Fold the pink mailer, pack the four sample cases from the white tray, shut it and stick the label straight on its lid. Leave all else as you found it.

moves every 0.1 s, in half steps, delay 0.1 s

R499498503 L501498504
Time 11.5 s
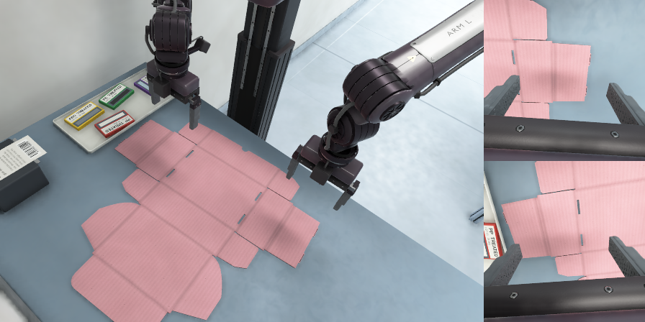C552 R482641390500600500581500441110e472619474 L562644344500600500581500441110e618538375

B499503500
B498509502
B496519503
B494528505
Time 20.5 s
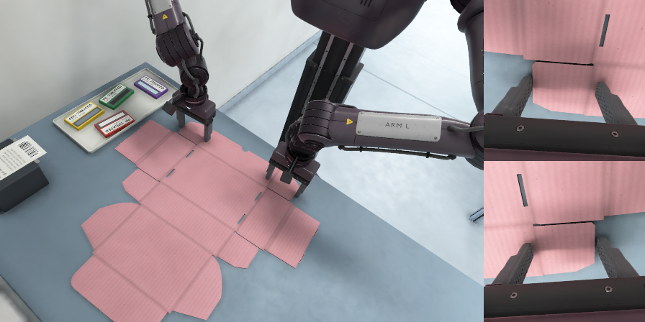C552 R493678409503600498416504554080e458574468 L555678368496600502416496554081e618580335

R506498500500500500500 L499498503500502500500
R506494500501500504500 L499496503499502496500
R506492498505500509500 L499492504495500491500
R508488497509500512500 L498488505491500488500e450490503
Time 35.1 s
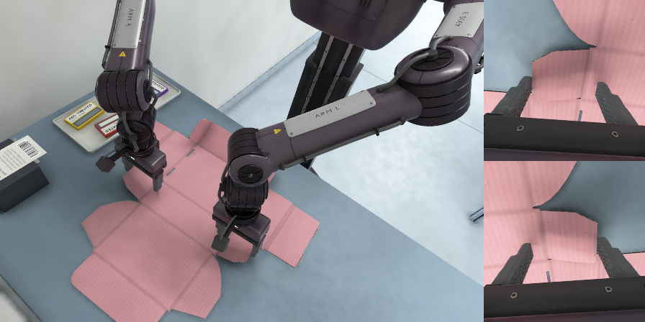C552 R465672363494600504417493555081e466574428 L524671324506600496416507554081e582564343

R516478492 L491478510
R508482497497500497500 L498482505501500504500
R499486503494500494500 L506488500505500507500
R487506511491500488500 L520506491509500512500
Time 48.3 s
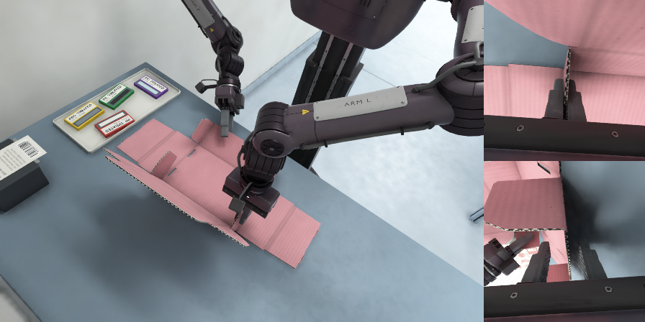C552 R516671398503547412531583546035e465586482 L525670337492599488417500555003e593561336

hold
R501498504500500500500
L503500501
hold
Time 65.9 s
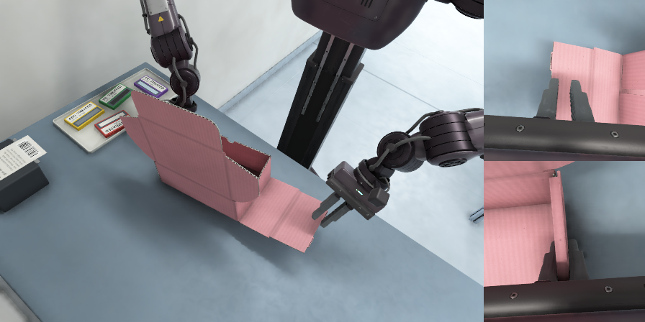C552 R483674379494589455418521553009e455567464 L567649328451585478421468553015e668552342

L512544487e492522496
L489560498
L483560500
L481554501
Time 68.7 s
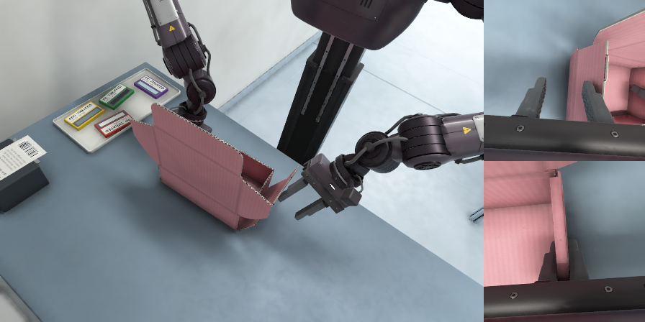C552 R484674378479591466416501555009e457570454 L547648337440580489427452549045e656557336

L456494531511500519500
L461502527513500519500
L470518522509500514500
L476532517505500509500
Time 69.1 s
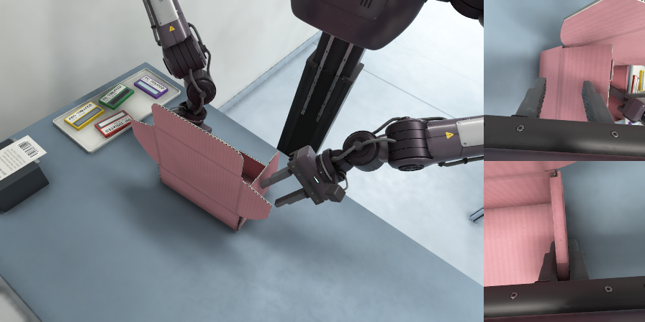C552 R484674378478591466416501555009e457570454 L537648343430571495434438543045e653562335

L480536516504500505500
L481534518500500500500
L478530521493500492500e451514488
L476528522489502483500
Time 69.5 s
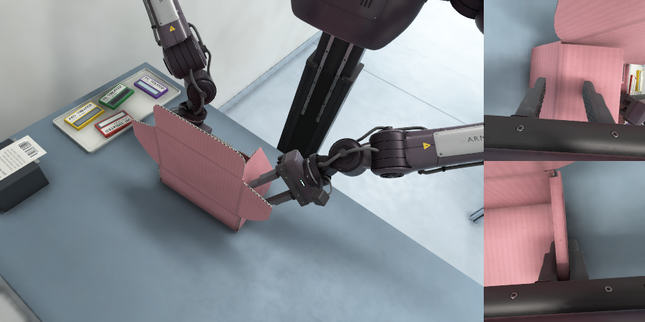C552 R484674378478592466416500555009e457570453 L532655346428570496436436542046e647567334

L483524517485502476500
L489516510481500471500
L496518506479500467500
L498522505480500469500
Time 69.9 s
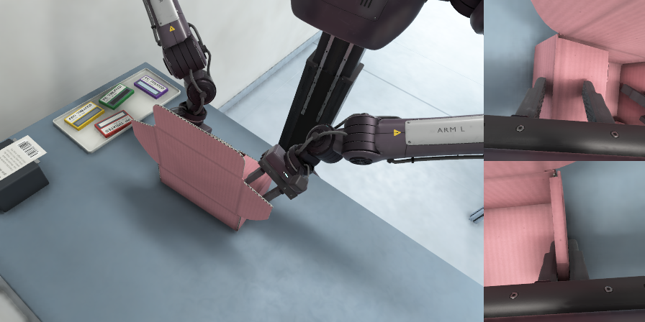C552 R484674378478592466416500555009e457570453 L529660349443581487425455549046e634568331

L497526503478500470500
L499528503478500470500
L501528502481500471497e411510513
L503532501483500472500
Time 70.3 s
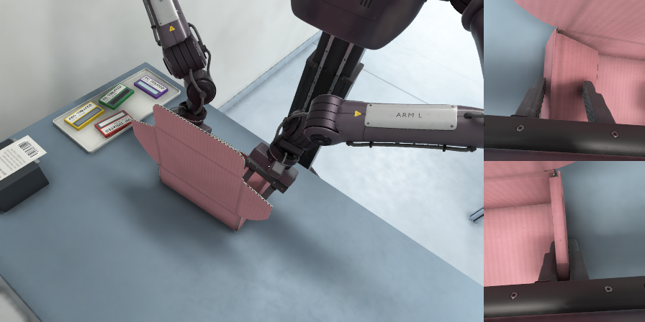C552 R484674378478592466416500555009e457570453 L528665349462589474418481554046e617569331

L504532499485500476500
L509532495488500483500
L517524488
L523516481497500497500
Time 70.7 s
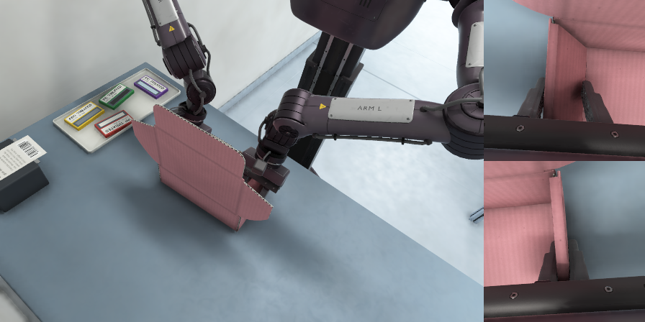C552 R484674378479592466416500555009e457570453 L529671349475591466417498556043e603572335

L520506484
hold
L504498499499500498503
hold
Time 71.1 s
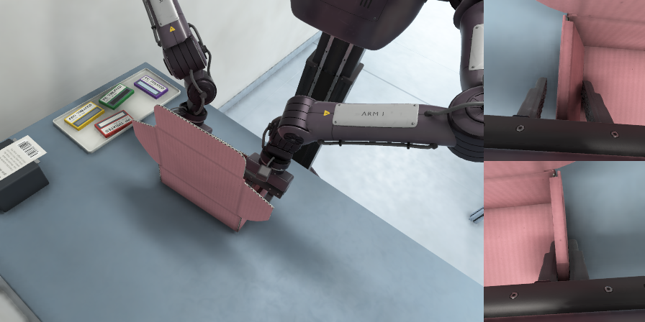C552 R484674378478592466416501555009e457570453 L531673346476591465417499556043e605573334

hold
hold
L504500499
hold
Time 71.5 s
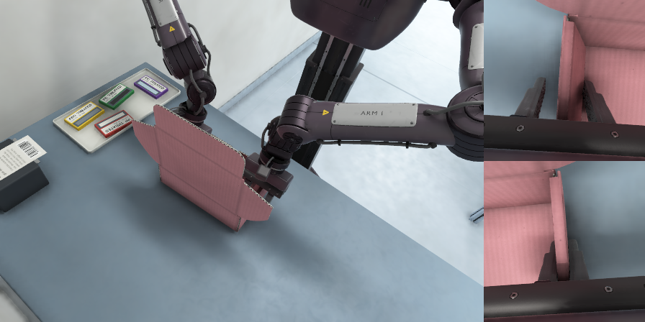C552 R484674378478592466416501555009e457570453 L531673346476591465417500556047e604572334

hold
hold
L502498499500498500460
L502498499500498500460
L502498499498500501460
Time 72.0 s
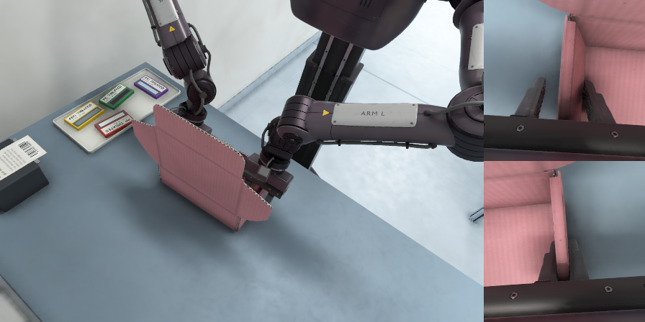C552 R484674378478592466417501555009e457570453 L531673346476591465416499555047e604573334

hold
L506500498499500498463
hold
hold
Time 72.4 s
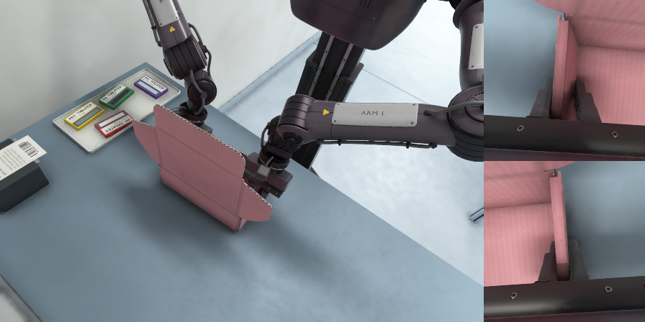C552 R484674378479592466417501555009e457570453 L531672347475591466417498555023e604572334

hold
hold
L503502501
L501500502
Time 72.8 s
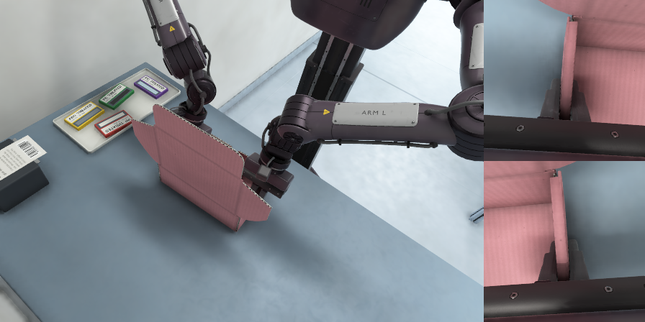C552 R484674378478592467417500555009e457570453 L531672346477591465416500555009e604572334

L501498502
L501496502
L501494502
hold
hold
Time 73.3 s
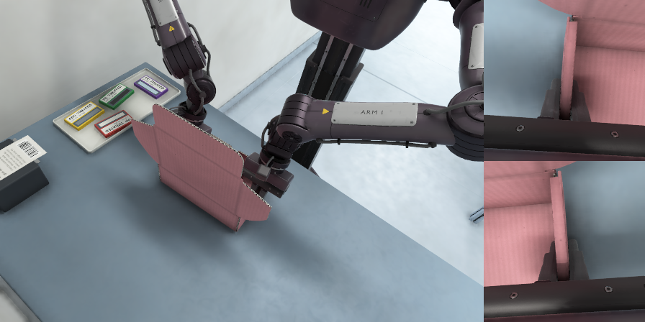C552 R484674378479592466417501555009e457570453 L532672346477591465416500555009e604572334

hold
hold
L501506502
L503516501
L504520501
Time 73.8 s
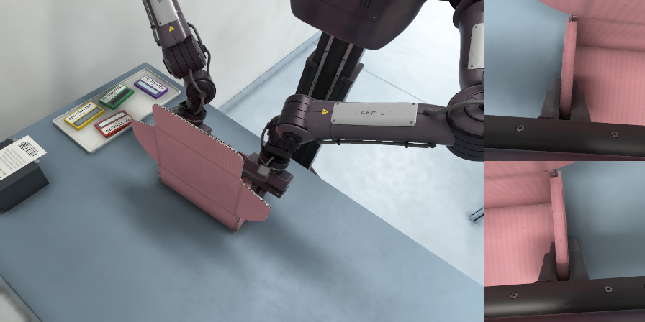C552 R484674379478592467417500555009e457570453 L531672346477591465417500555009e604572335

L504526501
hold
L504526501
hold
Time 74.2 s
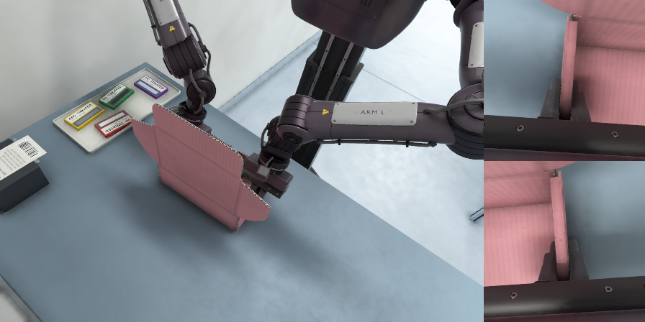C552 R484674379478592467417500555009e457570453 L531672346477591465417500555009e604573335

hold
R505498496498498501521 L504524501500500500521
hold
hold
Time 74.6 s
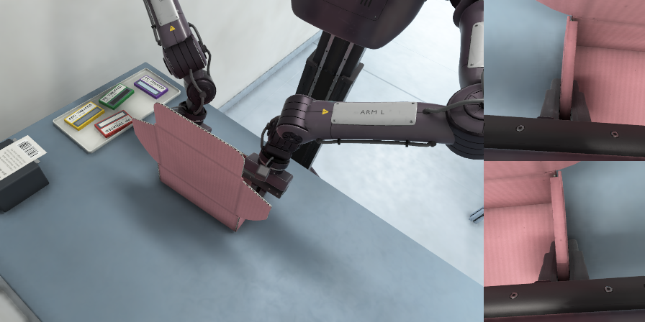C552 R484674379478592467417500555009e457570453 L531672346477591464417500555009e604573335

hold
R500500500
hold
R500506500 L503514497
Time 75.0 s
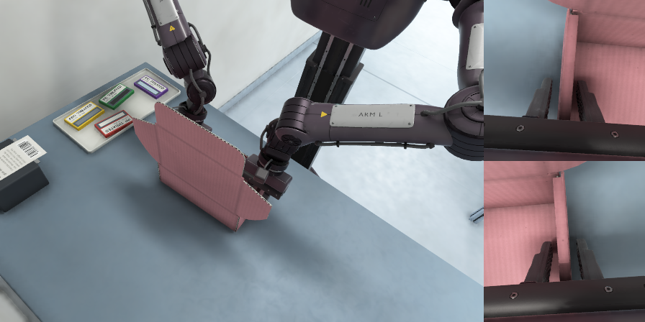C552 R484674378478591466416501555030e457570453 L531674347477591467417500555030e604574335

R499516498496500501500 L503518497
R499522496497502503500e502506489 L502522495
R497524499 L502526495
R497526497497500503500 L502526495
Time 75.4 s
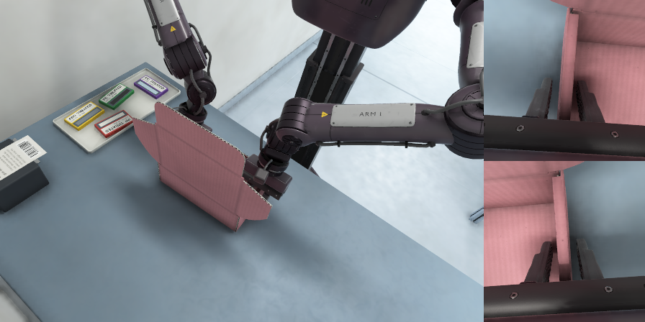C552 R484675378478592466416501555030e457570452 L531675347478592467417499555030e604574335

hold
R496514495 L502516493
R496498495 L502498493
R496490495 L502490493
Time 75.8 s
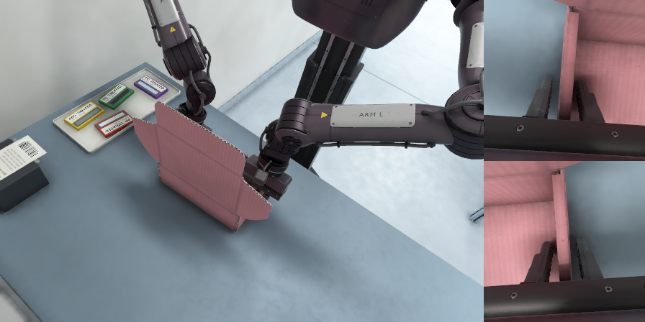C552 R484675378479592468416500555030e457570452 L532675347479592468417500555030e604574335

R499492496 L501492496
R503494501
hold
hold
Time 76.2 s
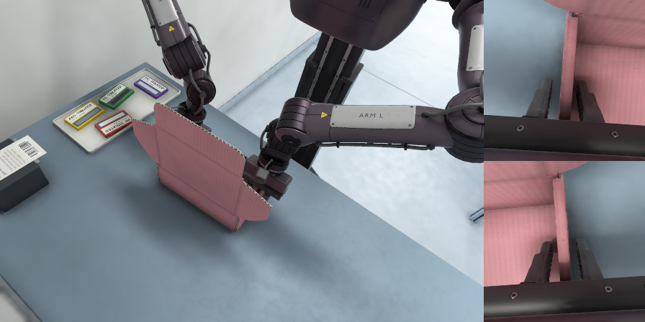C552 R483674378478591465416500555030e456569453 L531674346477591465417500555030e604573335

hold
hold
hold
R503490501e501492496 L503492501e498488501
R503476501e501476496 L503476501e498474501
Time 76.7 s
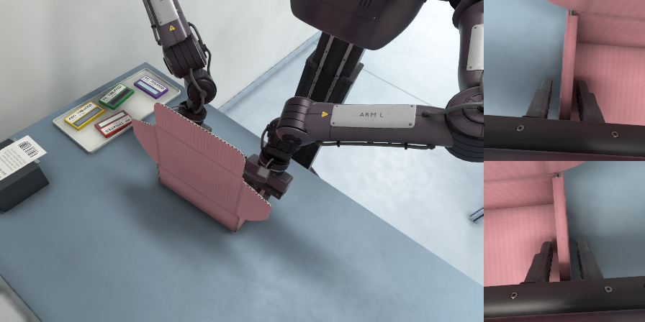C552 R483673378477591465416500555030e456569453 L531674346477591465417500555030e604573335

R502462499e501464496 L500460500e498462501
R503452501e499458498 L503452501e500456500
R503446501e499454498 L503446501e501452497
R502450499e499456496 L503450501e502456499
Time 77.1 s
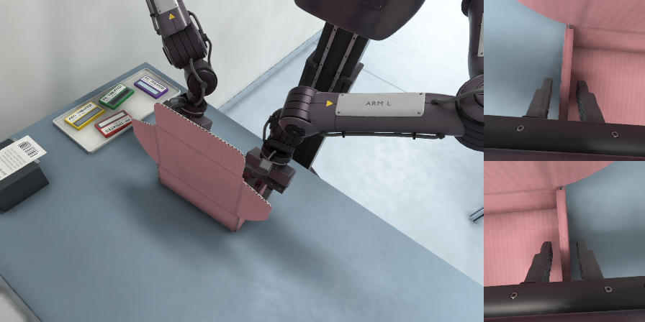C552 R484666378477591465416500555030e456562454 L531666346477591465417500555030e604565335

R503456501e501460496 L502458499e500458500
R503458501e501460496 L502460499e500458500
R503458501e501460496 L503458501e500458500
R503462501e501462496 L503460501e500460500
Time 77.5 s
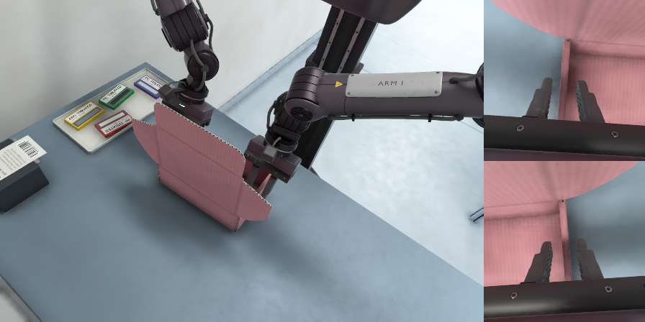C552 R483655378477591465416500555030e456552454 L531655346477591465417500555030e604556334

R503470501e502466493 L503472501e497464503
Re502480493 L503488501e496480501
hold
L503498501
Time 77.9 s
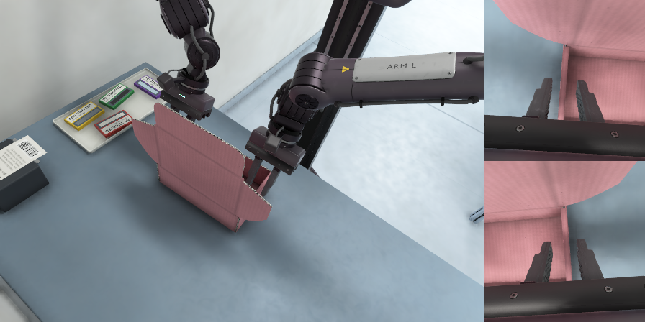C552 R484649378477591464416500555030e457545453 L531649346477591465417500555030e604548335

hold
hold
R468498541499528498540 L546494503488500509500
R433498580501556497540 L587488505476498517500
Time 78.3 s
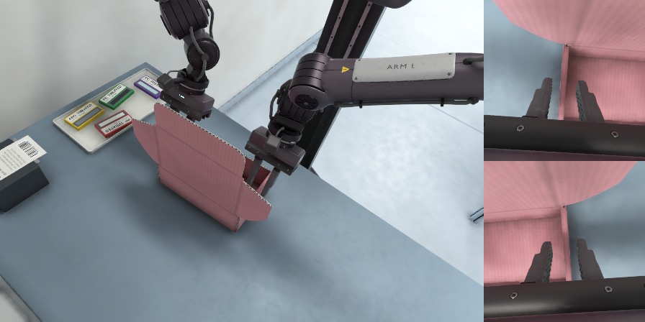C552 R483649378477591465416500555030e457545453 L531649346477591465417500555030e604549335

R424498596501566497540 L603484507471498519500
R423500594501566496540 L598484507472498517500
R421508593501564496540 L563492503484498510500
R421514593503564497540e500488536 L521498499495500504500
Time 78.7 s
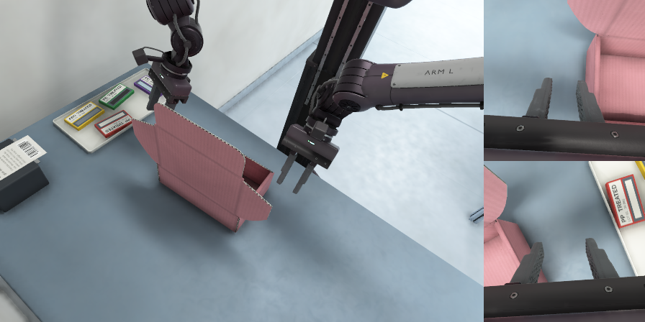C552 R467649397467592478450502587059e456543467 L551646347466578448416500554030e616544331

R422520590503564497531
R425524591501564496500
R432528593501564496500
R433530590501562497500
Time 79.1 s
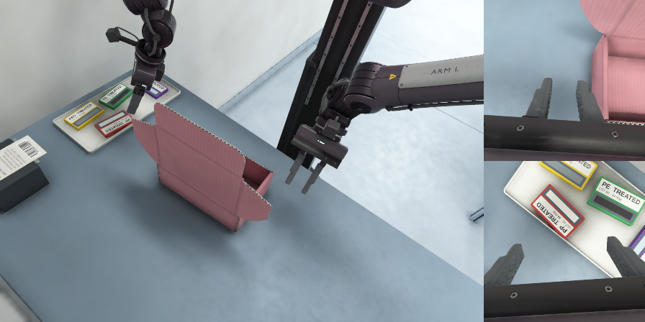C552 R449654417464593497497502600105e456541477 L553646347465577446416500554030e615542331

R434532588503562497500
R438530582503556497500
R463518550501534497500
R489504517500512500500
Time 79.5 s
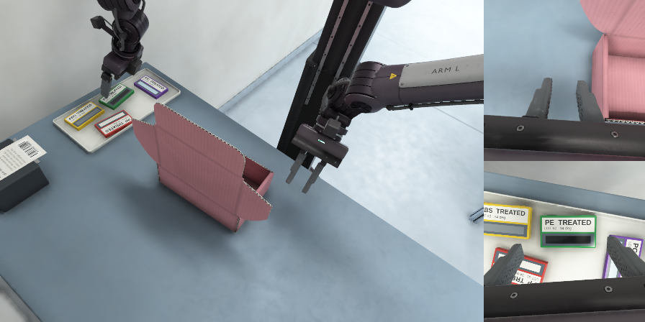C552 R434661436469594514543500590105e457542480 L554646347465577446416500554030e615542331

hold
hold
hold
hold
